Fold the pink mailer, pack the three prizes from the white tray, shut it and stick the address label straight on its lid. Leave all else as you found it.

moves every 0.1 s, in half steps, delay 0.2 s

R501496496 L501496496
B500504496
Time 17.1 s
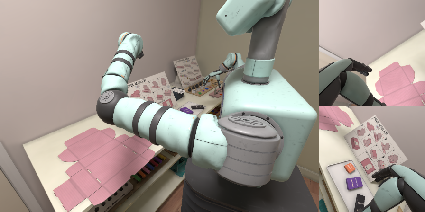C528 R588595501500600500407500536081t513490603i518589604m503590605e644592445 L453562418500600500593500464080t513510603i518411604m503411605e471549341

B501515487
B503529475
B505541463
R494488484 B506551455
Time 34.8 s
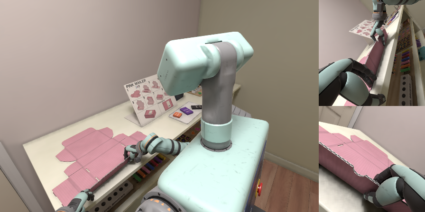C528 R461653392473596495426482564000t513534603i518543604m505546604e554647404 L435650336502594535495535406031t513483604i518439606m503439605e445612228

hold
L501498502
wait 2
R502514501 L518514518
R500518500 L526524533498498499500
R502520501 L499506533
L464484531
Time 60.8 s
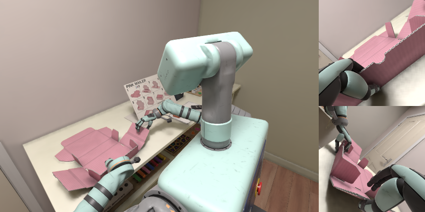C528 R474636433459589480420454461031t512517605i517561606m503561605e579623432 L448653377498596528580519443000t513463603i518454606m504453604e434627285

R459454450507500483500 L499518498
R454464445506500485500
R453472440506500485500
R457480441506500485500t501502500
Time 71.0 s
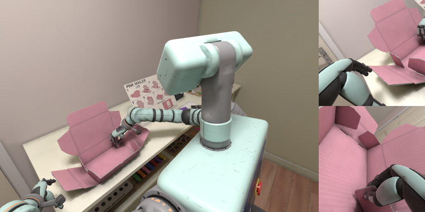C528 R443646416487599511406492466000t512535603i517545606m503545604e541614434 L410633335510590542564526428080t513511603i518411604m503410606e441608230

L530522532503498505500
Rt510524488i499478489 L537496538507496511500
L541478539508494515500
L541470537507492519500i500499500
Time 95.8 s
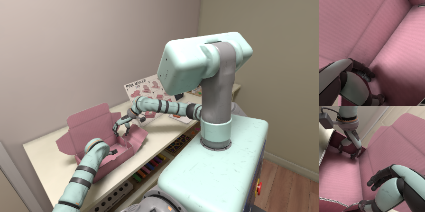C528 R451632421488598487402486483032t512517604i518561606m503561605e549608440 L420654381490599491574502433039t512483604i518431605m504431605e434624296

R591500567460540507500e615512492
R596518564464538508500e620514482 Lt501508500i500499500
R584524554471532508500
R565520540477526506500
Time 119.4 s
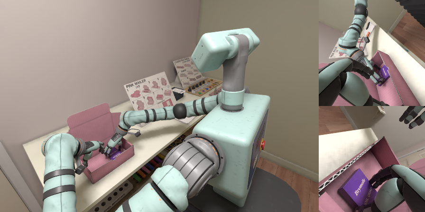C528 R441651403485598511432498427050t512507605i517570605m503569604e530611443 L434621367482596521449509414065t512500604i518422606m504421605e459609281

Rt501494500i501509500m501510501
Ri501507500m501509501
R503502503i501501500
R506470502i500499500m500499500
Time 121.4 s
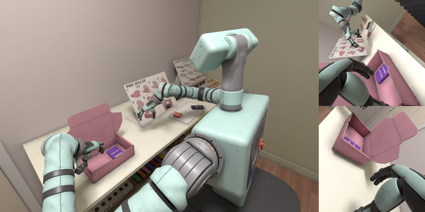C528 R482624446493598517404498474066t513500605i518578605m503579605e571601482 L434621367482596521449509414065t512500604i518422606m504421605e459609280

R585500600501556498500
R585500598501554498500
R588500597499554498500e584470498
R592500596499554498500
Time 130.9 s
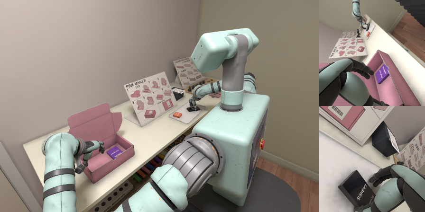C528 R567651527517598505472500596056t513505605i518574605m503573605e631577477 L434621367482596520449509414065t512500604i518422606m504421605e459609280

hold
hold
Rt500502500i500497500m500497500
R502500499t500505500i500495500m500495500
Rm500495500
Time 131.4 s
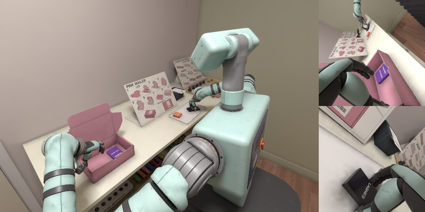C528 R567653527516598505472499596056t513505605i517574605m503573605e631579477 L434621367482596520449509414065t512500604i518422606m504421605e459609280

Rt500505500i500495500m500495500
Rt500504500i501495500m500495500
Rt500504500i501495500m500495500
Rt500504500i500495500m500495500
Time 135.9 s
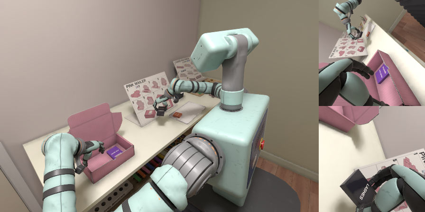C528 R502624470502598518401500513042t513509604i517563605m503564605e592595486 L434621367482596520449508414065t512500604i518422606m504421605e459609280

R418498396498446501500e397528467
R416498396499448502500e394524458
R416498398499452502500e394514450
R413498399499460502500e396506442
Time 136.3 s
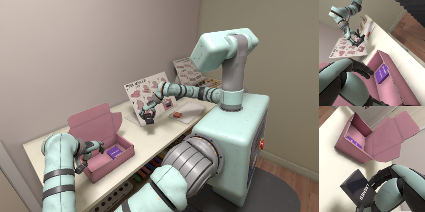C528 R481624444494598517406500467042t513509604i517563605m503564605e569601481 L434621367482596520449508414065t512500604i518422606m504421605e459609280

R413498401498464501500e397502432
R412498403498468501500
R411500405499472502500
R419516413499476502500
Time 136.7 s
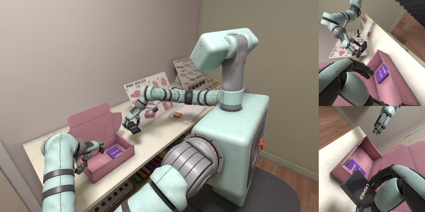C528 R461624422490599514420500440042t513509604i517563605m503564605e546602469 L434621367482596520449509414065t512500604i518422606m504421605e459609280

R430536427499480502500
R454562457499488502500
R479580485
R494580500
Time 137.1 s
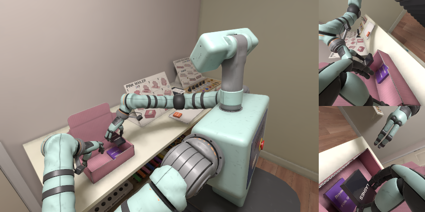C528 R444630404488599512432501427042t512509604i517563605m503564605e529600450 L434621367482596521449509414065t512500604i518422606m504421605e459609280

R499570504499500502500
R501542504
hold
hold
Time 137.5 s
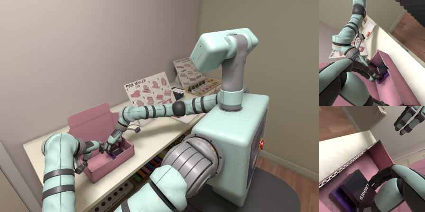C528 R442646404487599511433500426042t512509604i517563605m503564605e529608444 L434621367482596520449509414065t512500604i518422606m504421605e459609280

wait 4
R504496501
hold
hold
hold
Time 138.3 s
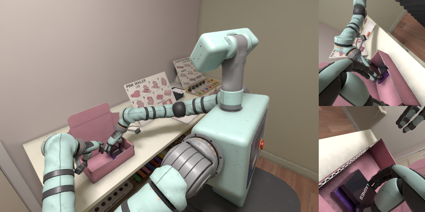C528 R442647404487598512432500426042t512509604i517563605m503564605e530609444 L434621367482596521449509414065t512500604i518422606m504421605e459609280

R504506501
R504514501
R502510499
hold
hold
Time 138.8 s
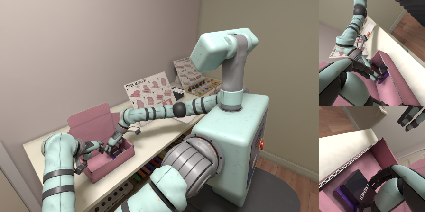C528 R442648404487598512432500426042t512509604i517563605m503564605e530610444 L434621367482596521449509414065t512500604i518422606m504421605e459609280

hold
Rt500505500i500498500m500499500
Rt500501500i500500501m500500501
Rt500499500i500501500m500501500
Rt500498500i500501500m500502500
Rt500498500i500502499m500503499
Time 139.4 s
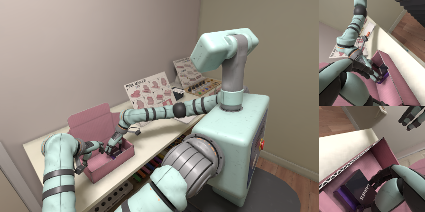C528 R442649404487598512432500426043t512508604i517564606m503564605e530610444 L434621367482596521449509414065t512500604i518422606m504421605e459609280

Rt500498500i500503500m500503500
R504496501t500493500i500511500m500510500
Rt501494500i500511500m500510500
Rt501497500
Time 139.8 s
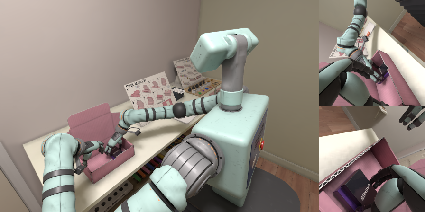C528 R442650404487598512432500426049t512506604i517567605m503568605e530610444 L434621367482596521449509414065t512500604i518422606m504421605e459609280

Rm500503500
R502482501
R502456501
R507428498
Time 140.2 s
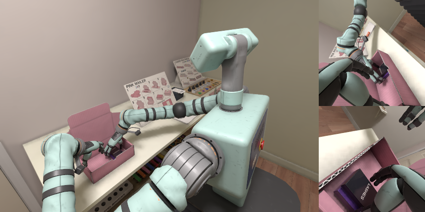C528 R442649404487599512432500426063t513501604i517577605m503577605e530610444 L434621367482596521449509414065t512500604i518422606m504421605e459609280

R511406497
R526406516500504500500
R553426547500512500500
R574454574500518500500
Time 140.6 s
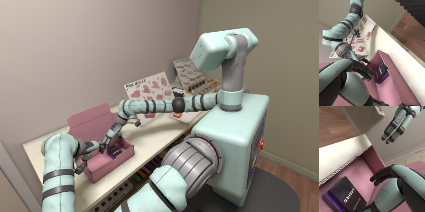C528 R443633404487598512432500427063t513501604i517577605m503577605e528604447 L434621367482596521449509414065t512500604i518422606m504421605e459609280

R584478590498522499500
R588490597498524499500
R588496597501526498500e592510569
R588498597501528498500e595508560
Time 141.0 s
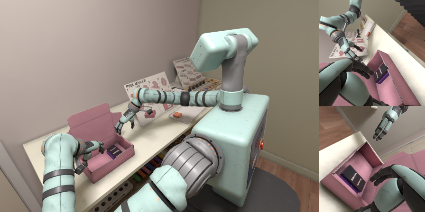C528 R459625421488598513422499437063t513501604i517577605m503577605e540601463 L434621367482596521449509414065t512500604i518422606m504421605e459609280

R587496599501532498500e599500554
R585498598499536498500
R585500600499540498500
R584500602501542498500
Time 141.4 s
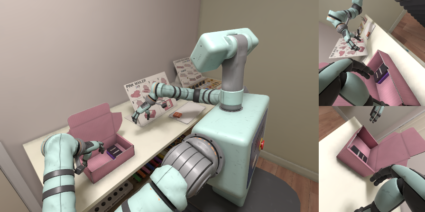C528 R477624442491598516410499456063t513501604i517577605m503577605e561603477 L434621367482596521449509414065t512500604i518422606m504421605e459609280

R585500600501544498500
R585500598500546500500e602482514
R588500597500546500500e600478507
R590500596501544498500e598470500
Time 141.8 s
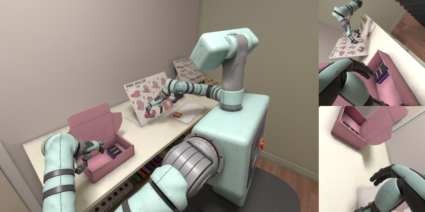C528 R495624464497599517401499487063t513501604i517577605m503577605e584599485 L434621367482596521449509414065t512500604i518422606m504421605e459609280

R591502594501544498500
R591502594501546498500
R593504593501546498500
R588518584501542498500
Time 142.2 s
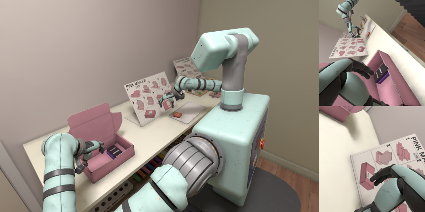C528 R515625485503599517402499520063t513501604i517577605m503577605e607592485 L434621367482596521449509414065t512500604i518422606m504421605e459609280

R574544572502536499500
R550564548502524499500
R523572521500512500500
R507556504
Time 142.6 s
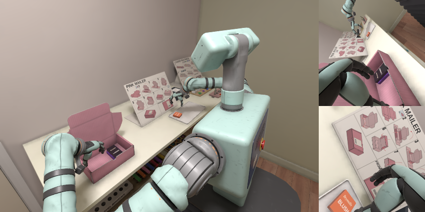C528 R532632502508599515412500547063t513501604i517577605m503577605e622584481 L434621367482596521449509414065t512500604i518422606m504421605e459609280

R502524499
R501502496
hold
hold
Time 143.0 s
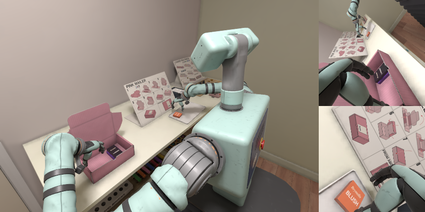C528 R534641504508599515414500550063t513501604i517577605m503577605e624590480 L434621367482596520449509414065t512500604i518422606m504421605e459609280

hold
hold
R501498498
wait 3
R503522497
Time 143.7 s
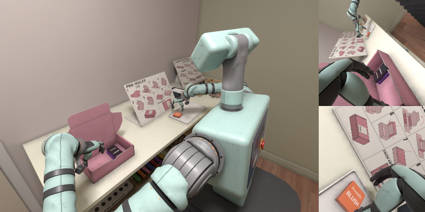C528 R533641503508599515414500550063t513501604i517577605m503577605e624590480 L434621367482596520449509414065t512500604i518422606m504421605e459609280

R506548495
R503552497
R503542497
R502522499502500499500
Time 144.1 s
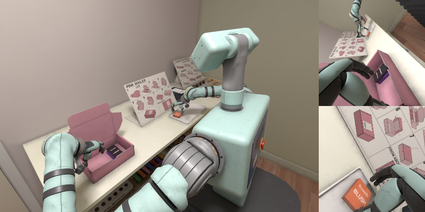C528 R534648503508599515414500550063t513501604i517577605m503577605e624593479 L434621367482596520449509414065t512500604i518422606m504421605e459609280

hold
R501498498
hold
Rt500504500i500496500m500497500
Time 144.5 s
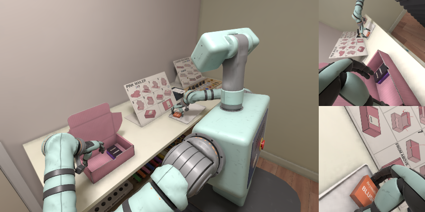C528 R534653503509598516414500550063t513501604i517577605m503577605e623598478 L434621367482596520449509414065t512500604i518422606m504421605e459609280

Rt500506500i500494500m500495500
R502498499t500506500i500494500m500495500
Rt500505500i500494500m500495500
Rt500505500i500494500m500495500
Rt499500500i500499500m500495500
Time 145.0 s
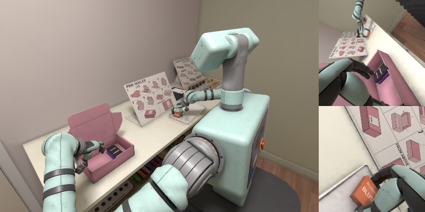C528 R534653503509598516414500550053t513506604i517572605m503572605e623598478 L434621367482596520449509414065t512500604i518422606m504421605e459609280

Rt500502500i500499500m501500500
Rt500507500i500497500m501500500
Rt501511500i500495500m500499500
hold
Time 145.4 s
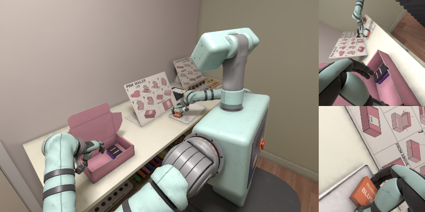C528 R534653503509598516414500550051t513506604i517569605m503569605e623598478 L434621367482596520449509414065t512500604i518422606m504421605e459609280

R501498498i500494500m500497500
Ri500493500
R501500498m500496499
hold
R502500499
hold
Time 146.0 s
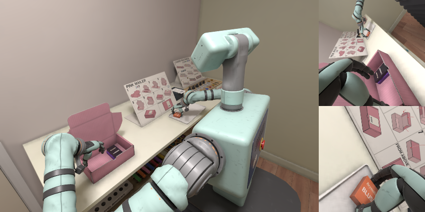C528 R534653503509598516414500550048t513508605i517569605m504570605e623598478 L434621367482596520449509414065t512500604i518422606m504421605e459609280

hold
R501468498
R499432496
R491402489500498500500
R480390477500494500500
R455404455498482499500
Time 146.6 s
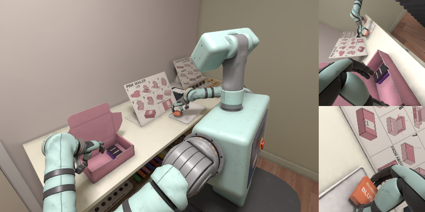C528 R534646503509598516414500550048t513508605i518569605m504569605e624593479 L434621367482596520449509414065t512500604i518422606m504421605e459609280

R430430435498468499500
R412460424500458500500
R404480415499452502500
R404490409499452502500e401550510
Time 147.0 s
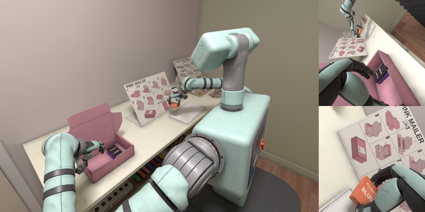C528 R526628496508598516409500542048t513508605i518569605m504569605e616587483 L434621367482596520449509414065t512500604i518422606m504421605e459609280

R409494406499452502500e397546503
R412496403499452502500e395538496
R415496400499452502500e395530488
R418496396498452501500e395524481
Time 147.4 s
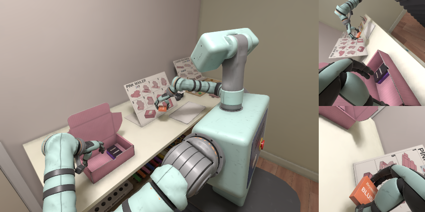C528 R503625474501598518400500503048t513508605i518569605m504569605e595596486 L434621367482596520449508414065t512500604i518422606m504421605e459609280

R423496396499454502500e395520473
R423498394499458502500e396518465
R423498396499460502500e397512455
R420498397498464501500e397508446
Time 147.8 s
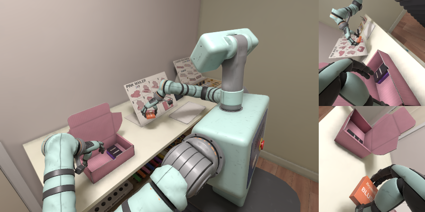C528 R484624452494598517406500467048t513508605i518569605m504569605e572601482 L434621367482596520449509414065t512500604i518422606m504421605e459609280

R418498398498468501500e397502438
R417500400499472502500e402498431
R416500402499476502500e408494423
R417504407499478502500e417494415
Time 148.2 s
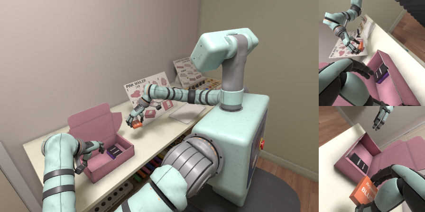C528 R466624429490598514418500442048t513508605i518569605m504569605e549602470 L434621367482596520449509414065t512500604i518422606m504421605e459609280

R423516415499480502500
R446544442499488502500
R469570472499494504500
R485578495
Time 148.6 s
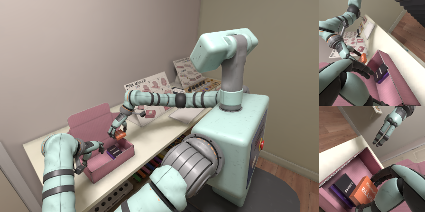C528 R447626408488599513430501428048t513508605i518569605m504569605e530600452 L434621367482596520449509414065t512500604i518422606m504421605e459609280

R496570505
R502542507
R503512503m500498500
R502498501500500500500
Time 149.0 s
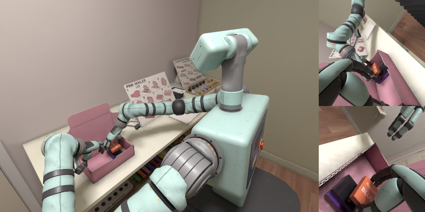C528 R442642404487598512433500426048t513508605i518569605m504569605e529607445 L434621367482596520449509414065t512500604i518422606m504421605e459609280

hold
hold
hold
hold
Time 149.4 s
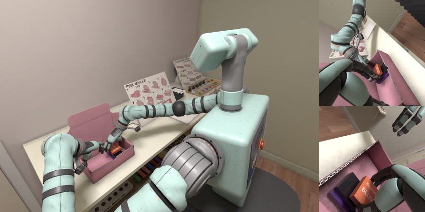C528 R442644404487598512433500426048t513508605i518569605m504570605e529608445 L434621367482596521449509414065t512500604i518422606m504421605e459609280

R504496501
R506496502
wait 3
R502506501
R502514499
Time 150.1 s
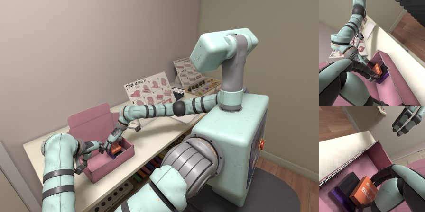C528 R442644404487598512432500426048t513508605i518569605m504570605e529608445 L434621367482596521449509414065t512500604i518422606m504421605e459609280

R504510499
hold
hold
hold
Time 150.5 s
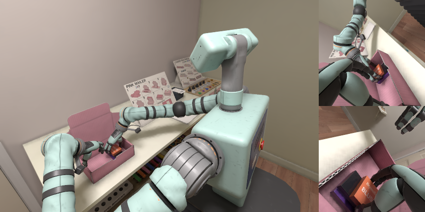C528 R442646404487598512432500426048t513508605i518569605m504570605e530609445 L434621367482596521449509414065t512500604i518422606m504421605e459609280

Rt500504500i500497500m500499500 Lt500501500i500499500m500499500
Rt500501500i500499500m500499500
Rt500499500i500501500m500501500
Rt500499500i500502500m500502500
Rt500498500i500502500m500503500
Rt500497500i500503500m500503500
Rt500492500i500508500m500508500
Rt500494500
hold
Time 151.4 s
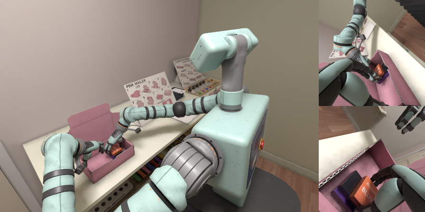C528 R442646404487598512432500426054t513505605i518572606m503573605e530609445 L434621367482596521449509414067t512501604i518421606m504421605e459609280

hold
R502482501
R502458501
R506434500
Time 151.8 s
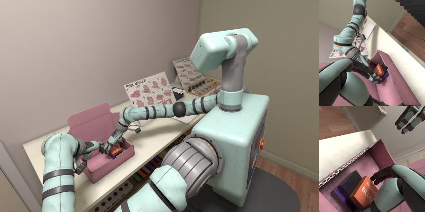C528 R442646404487598512432500426067t513499605i518579606m503579605e530609445 L434621367482596521449509414067t512501604i518421606m504421605e459609280

R513412500
R531412515499500502500
R559432540499498504500
R577452565498496506500
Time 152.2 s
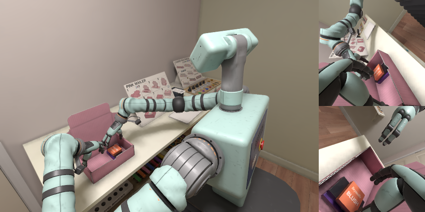C528 R444631405486598512432500426067t513499605i518579606m503580605e528603447 L434621367482596521449509414067t512501604i518421606m504421605e459609280

R586470576498496508500
R587478578498496506500
R587480578498496506500
R587480578498496506500
